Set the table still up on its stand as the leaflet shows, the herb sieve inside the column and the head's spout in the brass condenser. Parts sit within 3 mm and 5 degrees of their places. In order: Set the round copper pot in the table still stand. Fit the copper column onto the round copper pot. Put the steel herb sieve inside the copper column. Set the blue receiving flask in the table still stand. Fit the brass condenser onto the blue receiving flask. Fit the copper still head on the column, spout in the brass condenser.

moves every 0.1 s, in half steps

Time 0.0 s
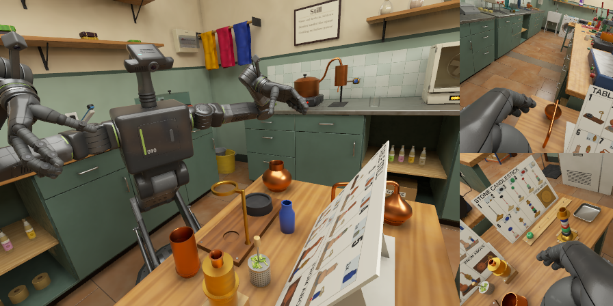C519 R418523352576563515493531405096t515488623i521606624m504606625r487607622l472604602e326539373 L543532439502568426400502500096t515512623i521394624m504394625r487393622l472396602e535544538

R499498502 L499498502
hold
Li501500500r500511501l500502501
Li502500500m501500500r500542494l502524507
Lm502500500r502564467l506554496
Li502500500r503552448l507562468
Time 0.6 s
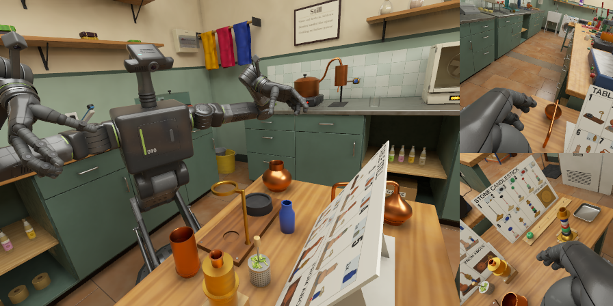C519 R418523352576563515493531405096t515488623i521606624m504606625r487607622l472604602e326539373 L543532439502568426400502500096t515512623i523395624m505394625r488436614l474422609e535544538

Lr502525456l504538454
Ll502512462
Lr500500495l500500484
Lr500499495l501500495
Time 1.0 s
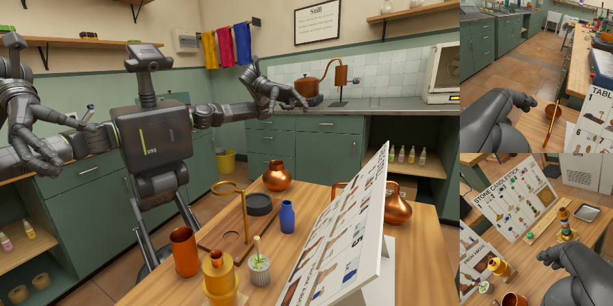C519 R418523352576563515493531405096t515488623i521606624m504606625r487607622l472604602e326539373 L543532439502568426400502500096t515512623i524395624m506394625r490461571l479461562e535544538

R497494501 L497494501
R496482502e504492500 L497482501e500494496
R498466503498500499500e508480502 L496466502498500499500l500500499e500482493
R498452503e509466505 L497450505e497470494
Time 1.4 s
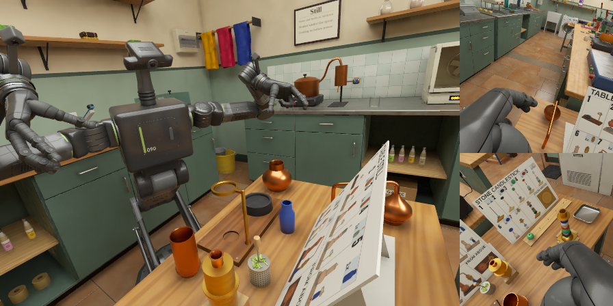C519 R418520353576563515493531405096t515488623i521606624m504606625r487607622l472604602e327538373 L543529439502567426400503500096t515512623i524395624m506394625r490460567l479461560e535543537

R498444503e509458505 L497444505e501466487
R496436502e515454502 L499436502e501468478
R499440502e512454503 L500442500e500466479
R500448500e506456506 L501448498e497462489
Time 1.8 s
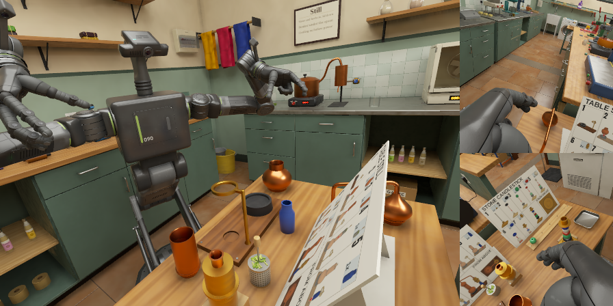C519 R418509353576563515493531405096t515488623i521606624m504606625r487607622l472604602e330529374 L543517440502567426400503500096t515512623i524395624m506394625r490460566l479461560e535536533

R501450498e503454506 L500450500e497460494
R500456500e503458506 L500454500e496462495
R500456500e503460506 L498456499e496464495
R500454500e503458506 L498454499e496462495
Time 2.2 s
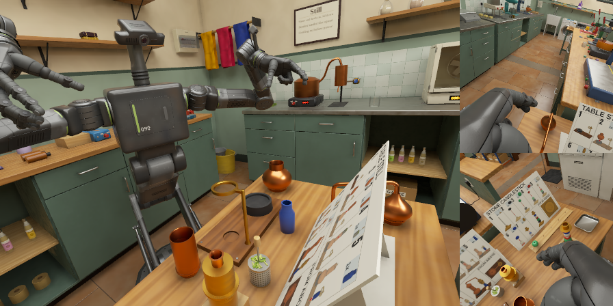C519 R418500353576563515493531405096t515488623i521606624m504606625r487607622l472604602e331521375 L543509439502567426400503500096t515512623i524395624m506394625r490460566l479461560e535529532

R499452497e504456505 L500450500e497460494
R498456499e505460503 L500456500e497464494
R500460500e505466503 L501460498e498468492
R500460500e508466502 L501460498e497470489
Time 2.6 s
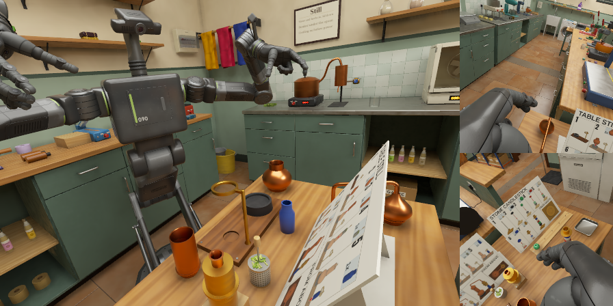C519 R418491353576563515493531405096t515488623i521606624m504606625r487607622l472604602e331513376 L543500439502567426400503500096t515512623i524395624m506394625r490460566l479461560e534522531

R501462498e508466502 L501462498e497470489
R501472498502500501500e505472503 L498470499502500501500e495476493
R501484498e503484502 Le496488495
Re502498501
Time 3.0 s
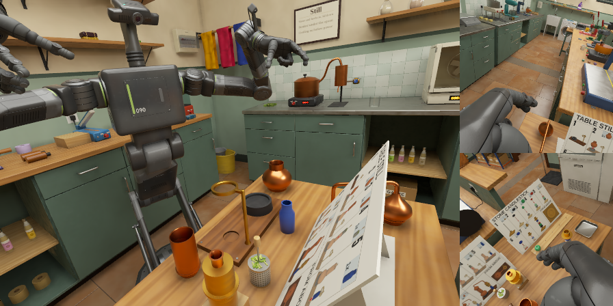C519 R418486352576563516493531405096t515488623i521606624m504606625r487607622l472604602e333507376 L543494439502567426400502500096t515512623i524395624m506394625r490460566l479461560e533517530

L500500500
hold
hold
hold
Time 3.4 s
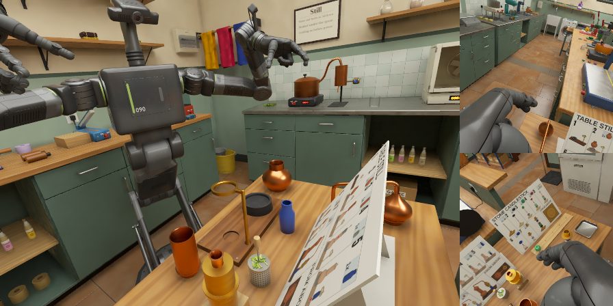C519 R418486352576564516493531405096t515488623i521606624m504606625r487607622l472604602e333508376 L543495439501568426400502500096t515512623i524395624m506394625r490460566l479461560e533517529

L499522495501504498500t500496501i500507501m500504500
L500550488503508499500t500491501i500512501m500509500
L501582482504514500500t500489501i500514501m500512500
L502598480505516499500t500488500i500505500m500512500
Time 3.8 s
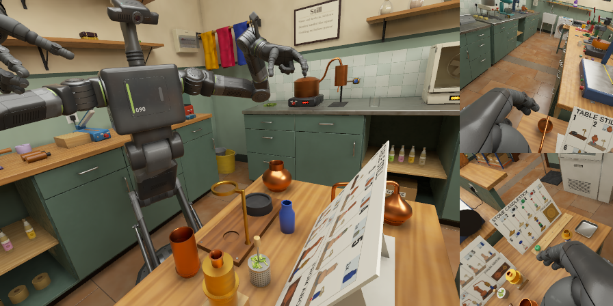C519 R418486352576564516493531405096t515488623i521606624m504606625r487607622l472604602e333508376 L543503437498569427400502505085t515504624i524406626m506402625r490460566l479461560e532520534

L502610480507518500500t500495500i500504500m500505500
L502614485507518500500t500498500i500499500m501500500
L500614496507518500500t500493501i500505500m500503500r500500499l500500499
L497614505505516499500t500497500i500501500m500503500l501500500
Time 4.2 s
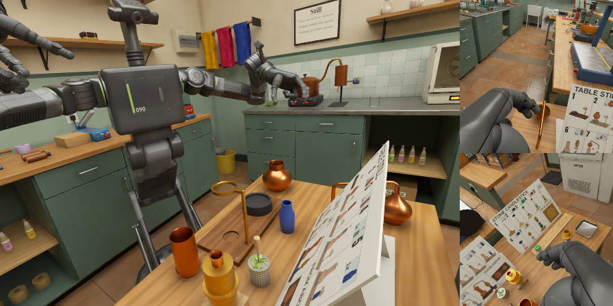C519 R418486352576564516493531405096t515488623i521606624m504606625r487607622l472604602e333508376 L543525434490572432402502517074t515497624i524409626m506407625r490460566l479461559e527525543

L495612520507516500500t500495500m500502500
L493612533507518500500t500489500i499504500m500505500r500499498l500499498
L490608545507518500500t500502500i500500499m500501500r500500501l500500501
L488606553507518500500i500499500r500500501l500500501
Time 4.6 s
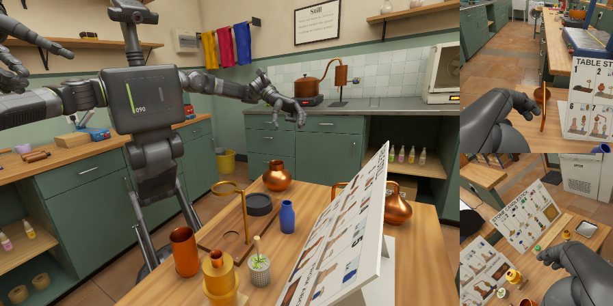C519 R418486352576563516493531405096t515488623i521606624m504606625r487607622l472604602e333508376 L542547439483575436404502529061t515489625i523413625m506412625r490460565l479461558e521526555

L487604559507518500500m500498500
L486600561507518500500
L485594558507516500500
L484584551507514500500
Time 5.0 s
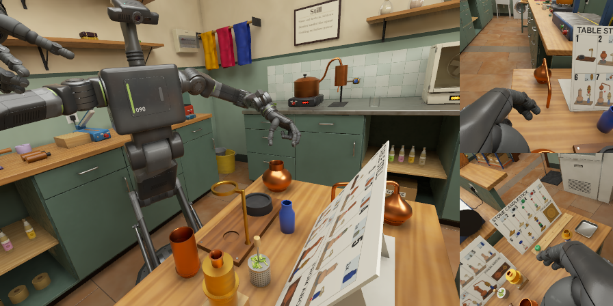C519 R418486352576564516493531405096t515488623i521606624m504606625r487607622l472604602e333508376 L539567451476578442408501540070t515496625i524410626m506411625r490460566l479461560e510532566

L486566531505510499500
L488548514504508500500
L492524502e500496500
L497510498e503496499
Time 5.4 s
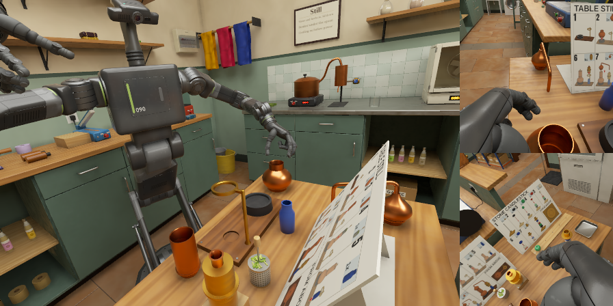C519 R418486353576564516493531405096t515488623i521606624m504606625r487607622l472604602e333508376 L537577455473579446411500545071t515496625i524410626m506411625r490460566l479461560e507533568

Le503496499
hold
hold
L494514487t500496500i500504500m500504500
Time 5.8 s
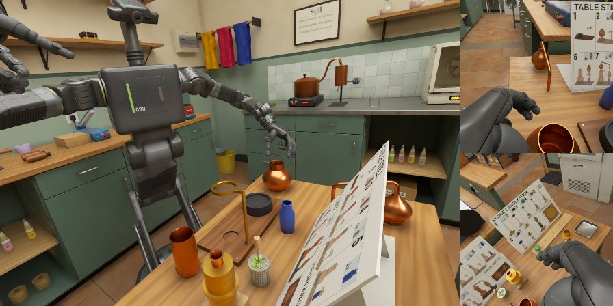C519 R418486352576564516493531405096t515488623i521606624m504606625r487607622l472604602e333508376 L537577455473579446411500545071t515496625i524410626m506411625r490460566l479461560e507532568

L487530474501498498500m500505500
L485540466t500496500i500504500m500505500
L485538470t500496500i500504500m500505500
L490524481t500496500i500504500m500505500
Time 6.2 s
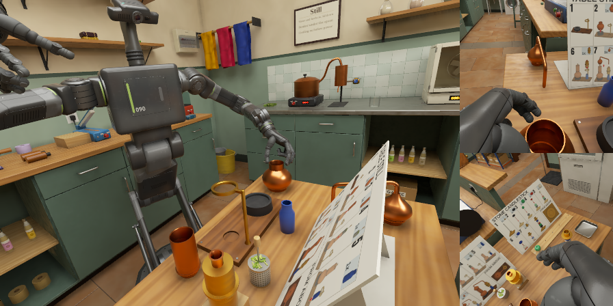C519 R418486352576564515493531405096t515488623i521606624m504606625r487607622l472604602e333508376 L534584450474580446410500544061t515492625i524415626m506416625r490460566l479461560e507540564

L495510493i500504500m500505500
Lt500496500i500505500m500505500
Lt500501500i500505500m500505500
Li500505500m500500499
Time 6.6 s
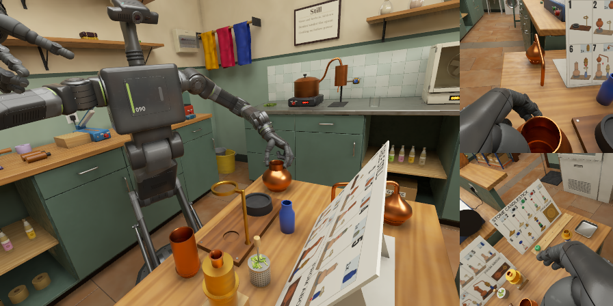C519 R418486352576564515493531405096t515488623i521606624m504606625r487607622l472604602e333508376 L534585449474580446410500544054t516490625i524420626m506420626r490460566l479461560e506542563

Lt499499500i500501500m500501500
Lt500487499i500503499m500505499r500500498l500500499
Lt501477497i499508499m500510498r500500497l501500497
Lt502472495i499512498m500513497
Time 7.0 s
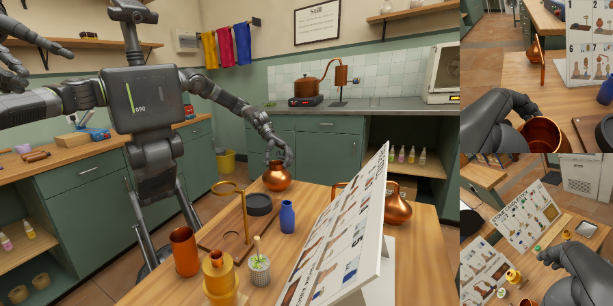C519 R418486352576564516493531405096t515488623i521606624m504606625r487607622l472604602e333508376 L534585449474580446410500544051t515488624i524422625m506421625r490460564l479461558e506542563

Lr500500497l501499497
Lt502473495i499514498m500515496r500500497l501500497
hold
Lr500500497l500500498
L501496498l500500498
hold
Lt502472495r500499497l500499498
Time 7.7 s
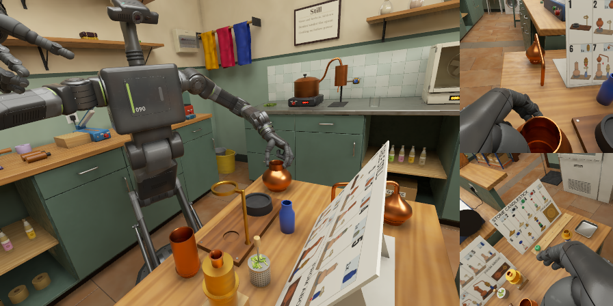C519 R418486352576564516493531405096t515488623i521606624m504606625r487607622l472604602e333508376 L534585449474580446410500544050t515488624i524422625m507422625r490460559l479461553e506542563

L500496500
hold
hold
L498474496r500499499l500499499
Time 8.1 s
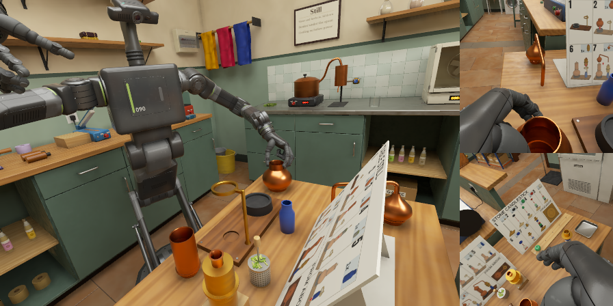C519 R418486352576564516493531405096t515488623i521606624m504606625r487607622l472604602e333508376 L534585449474580446410500544050t515488625i524422625m507422625r490459557l479459552e506542563

L494450490
L481428468e530484480
L467422446r499498499e536500458
L454424425e536524430
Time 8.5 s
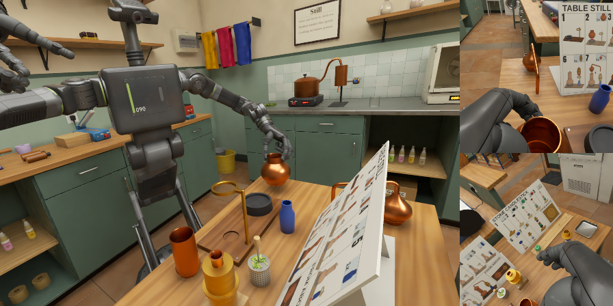C519 R418486353576564515493531405096t515488623i521606624m504606625r487607622l472604602e333508376 L531575444474580446410500544050t515488624i524423625m507422625r490458556l478458551e511540559

L446432413500502500500
R498500499 L438456404
L434476399
L433498401
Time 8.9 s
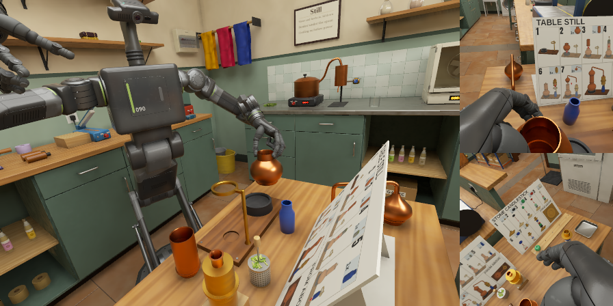C519 R418486352576564516493531405096t515488623i521606624m504606625r487607622l472604602e333508376 L519566426473580447411500545050t515488624i524423625m507422625r490457556l478458551e514551539

L438512411t504472495m499515496
L455524434
L474526462
L490516485
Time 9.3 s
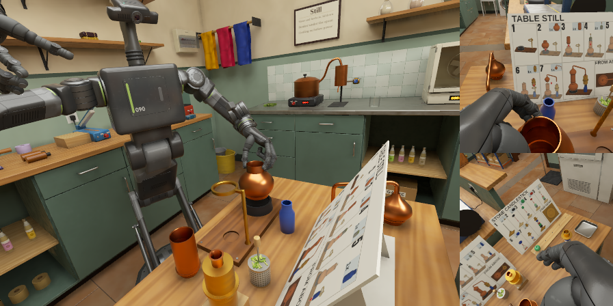C519 R418486352576564516493531405096t515488623i521606624m504606625r487607622l472604602e333508376 L510570412473580447411500545050t516488625i524422625m506422625r490457556l478458551e509561523

L497504498
hold
hold
hold
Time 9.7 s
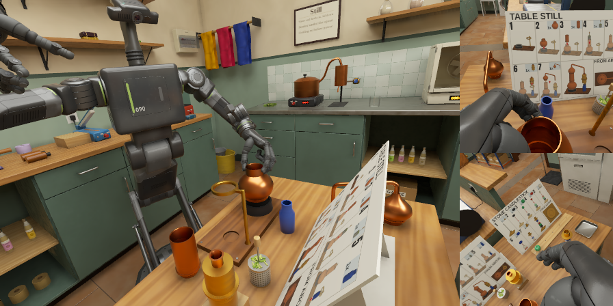C519 R418486352576564516493531405096t515488623i521606624m504606625r487607622l472604602e333508376 L510571412473580446411500545050t516488625i524422625m506422625r490457556l478458551e508562522

hold
hold
L500496504
hold
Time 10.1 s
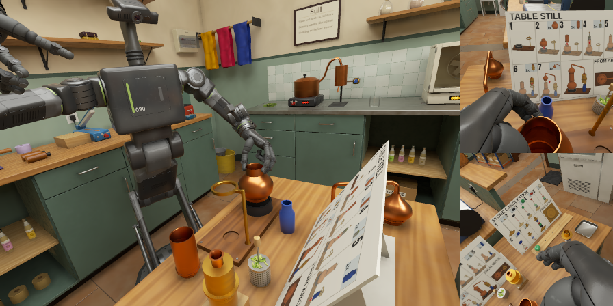C519 R418486352576564516493531405096t515488623i521606624m504606625r487607622l472604602e333508376 L510571412473580446411500545050t516488625i524422625m506422625r490457556l478458551e508562523

hold
hold
L501498503
L501502503
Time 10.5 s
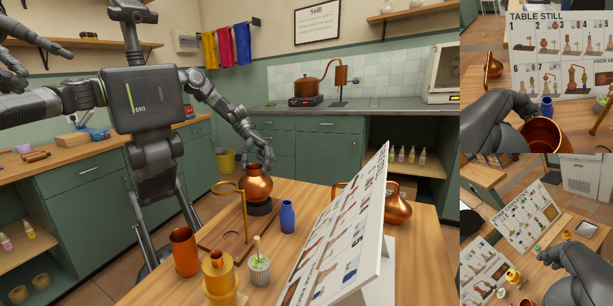C519 R418486352576564516493531405096t515488623i521606624m504606625r487607622l472604602e333508376 L510571412473580446411500545050t516488625i524422625m506422625r490457556l478458551e508562523

L501506503501500498500
L501508503
L499510502501500498500
L499510502
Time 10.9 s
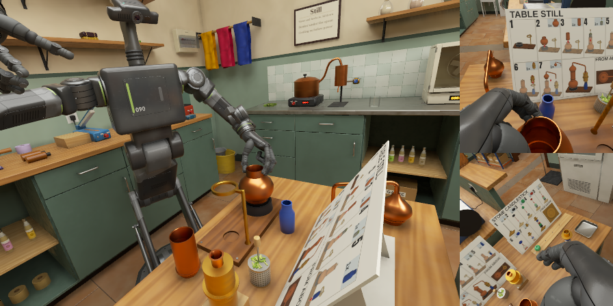C519 R418486352576564516493531405096t515488623i521606624m504606625r487607622l472604602e333508376 L510573412474581447411501545050t516488625i524422625m506422625r490457556l478458551e508562523

L499510502
L501508503
L501508503
L501506503
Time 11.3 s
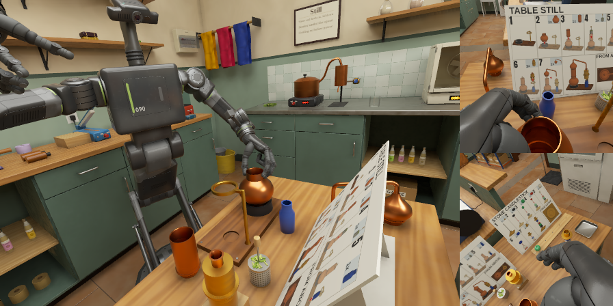C519 R418486352576564516493531405096t515488623i521606624m504606625r487607622l472604602e333508376 L510576412474581447411501545050t516488625i524422625m506422625r490457556l478458551e507563524

hold
L499498502
Lt501472494m500514496
hold
L500500500t501477496i499510498m500511497
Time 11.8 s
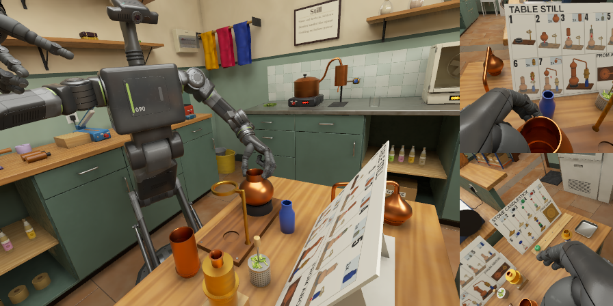C519 R418486352576563516493531405096t515488623i521606624m504606625r487607622l472604602e333508376 L510576412474581447411501545050t516488624i524422625m506422625r490457556l478458551e507563524

Lt500491499i499504499m500505499
L501498503t500501500i500499500m500499500
Lt500501500i500499500
Lt500502500i500498500m500498500
Lt500502500i500498500m500498500
Lt500504500i500494500m500495500r500501501l500500501
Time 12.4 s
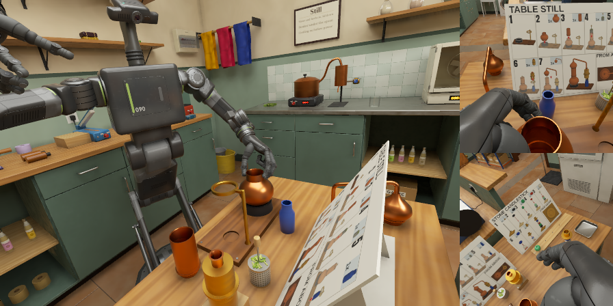C519 R418486352576563516493531405096t515488623i521606624m504606625r487607622l472604602e333508376 L510576412474581447411501545057t516491624i524419625m506419625r490457556l478458551e507563524

Lt500506500i500492500m500492500r500502504l500501504
Lt499503500m500494500r500501503l500501503
Rr500499500 Lr500501506l501502505
Ri501500500m501500500r500480501l501492504 Lm500499500r500501505l500500503
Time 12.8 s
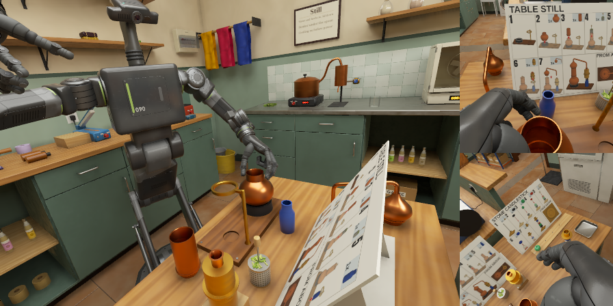C519 R418486352576563516493531405096t515488623i521606624m504606625r487606622l472604602e333508376 L510576412474581447411501545068t515495624i524412625m506412625r490459561l478460556e507563524

Ri502500500m502500500r501448487l503463506 L500498500r500500504l500500503
Rr502437457l507439486 Lr500500502l500500502
Ri502500500r502457447l506446461 Lr500500502
Rr502485460l505472455
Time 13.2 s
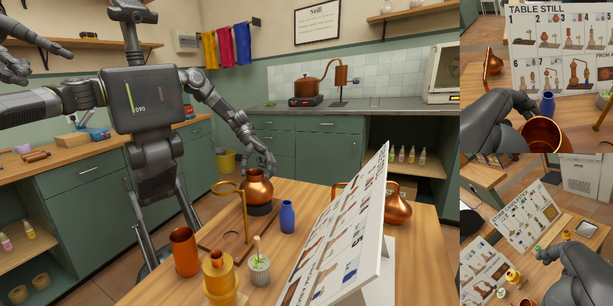C519 R418486352576563516493531405096t515488623i523605624m506606625r489540576l479540580e333508376 L510576412474581447411501545068t515495624i524412625m506412625r490459565l478460558e507563524

Rr501498486l501495473 Ll501500501
Rr500500498l500500491 Lr500500501
R501502503t500502501i500494501m500497500r500500497l500501495 L501496503
R508524502497500501500t500508501i500489501m500492500 L505480515l500501501
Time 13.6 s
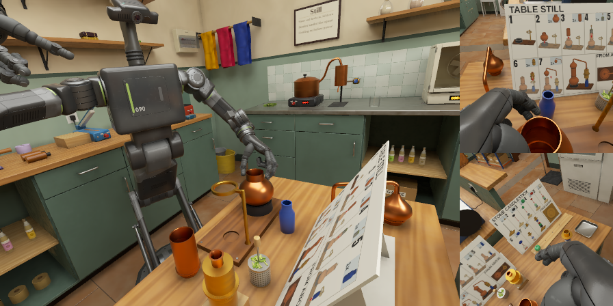C519 R418486352576564516493531405096t515489623i524602625m506605625r490540568l479539562e333508376 L510576412474581447411501545068t515495624i524412625m506412625r490459566l479460559e507563524

R516552505495500501500t500511501i500486501m500488500 L513460529501500498500e526474519
R527584506492500502500t500512501i500494500m500488500 L521448535500502500500
R530604508490500501500t500505500i500496500m500495500 L529448530499508502500
R533616507490500501500t500505500i500498500m500495500 L547458511498516503500
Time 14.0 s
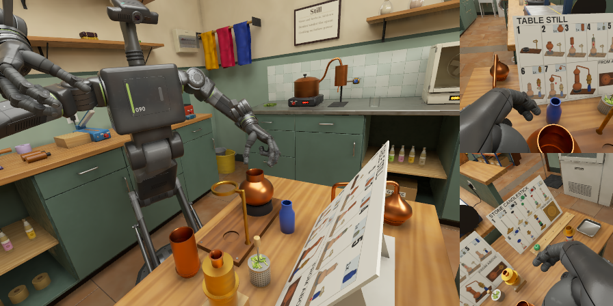C519 R423503353575565512493526404076t515501624i524591626m506593625r490540566l479539560e329515378 L514567418472581448412501548068t515495624i524412625m506412625r490459566l478461560e512557529

R530620508490500501500t500504500m500498500l500500499 L565472487495524504500l501500500
R531618506489500503500t500513500i500494500m500493499r500501498l500500497 L579492460493532508500
R531620506489500503500t500503500i500499500m500499500r500501500l500500499 L584506442492536509500
R531618506489500503500t500499500 L576518429491536508500
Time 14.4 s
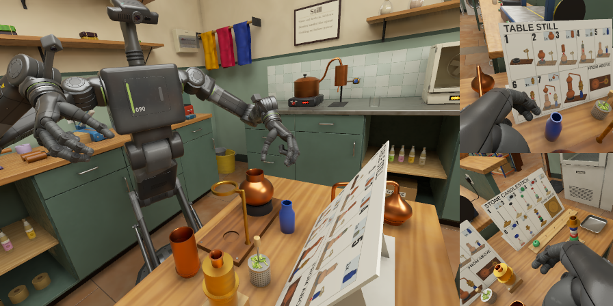C519 R429526354574567507493519402065t515509625i524588626m506588625r490541565l478539558e326525383 L528566410457577452424499565068t515495624i524412625m506412625r490459566l479461560e519549527

R531620506489500503500r500500501 L565528420492534507500
R530620508489500503500l501500501 L551536421492532507500
R530618508490500501500e508554523 L542536427493530505500
R528618507490500501500t500499500e511554525 L530532444495524504500
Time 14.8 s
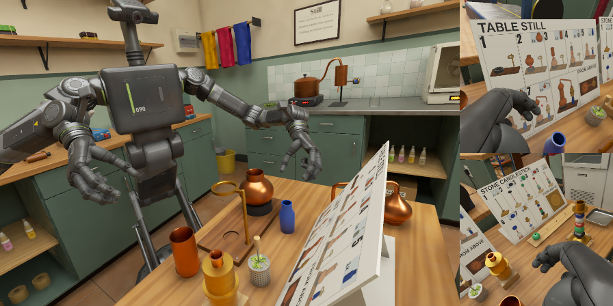C519 R435550355573569503493512401070t515505625i524589626m506590625r490541566l479539560e326536387 L538572396444572459440499580068t515495624i524412625m506412625r490459566l479461560e521549510

R530618508489500503500e515556525 L519522460496518502500
R530618508489500503500 L509510480
R534616508489500503500
R538608506489500503500 L499500502500500500500
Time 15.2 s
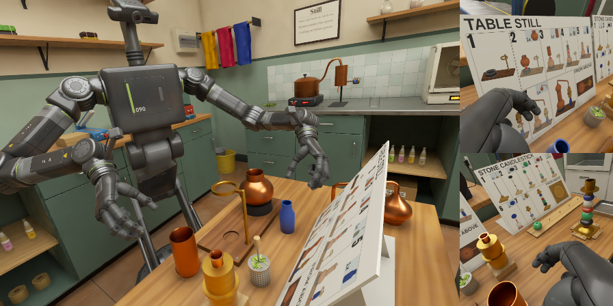C519 R442573356571570499493505400070t515504625i524589626m506590625r490541566l479539560e331547393 L540574392441571461445500583068t515495624i524412625m506412625r490459566l479461560e520548500

R541596505489500503500
R538572501e540540519
R532550500496500500500e533526510
R519522499
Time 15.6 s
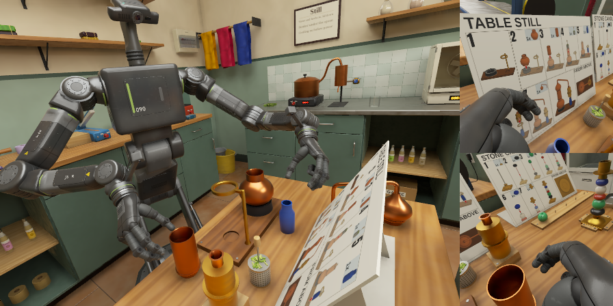C519 R449587356571571496493501400070t515504625i524589626m506590625r490541566l479539560e338556397 L540575392441571462445499583068t515495624i524412625m506412625r490459566l479461560e520548500

R506508501 L499496502
hold
hold
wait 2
L497498501
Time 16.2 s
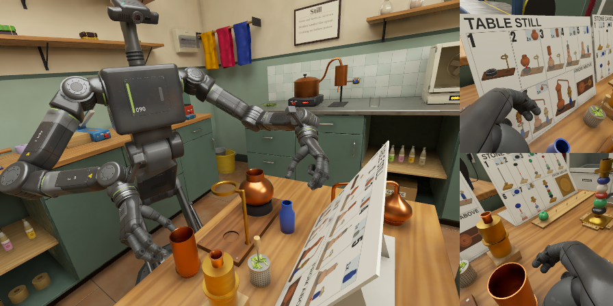C519 R449587356571571495493500400070t515504625i524589626m506590625r490541566l479539560e339557397 L540574392441571461445499583068t515495624i524412625m506412625r490459566l479461560e520548500

R497494501 L496498500
hold
hold
hold
R509510501499502502500t500502500i500498500m501497500
